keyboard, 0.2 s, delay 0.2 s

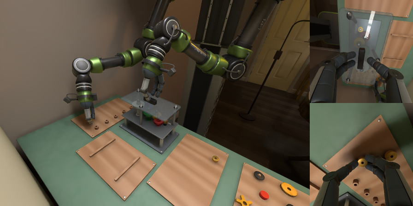R -281 440 532, 0 100 0, -33 0 94, 15, tips 0 -15 145, 12 17 147, -12 16 147. L 4 271 491, 1 100 4, -59 4 -80, 27, tips 0 22 146, 12 -21 146, -12 -21 147. Base. Camera 459, 3 53 85, 100 -6 0

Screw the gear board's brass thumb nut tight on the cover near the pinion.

R> x15 L> d35 f8 s28 q5
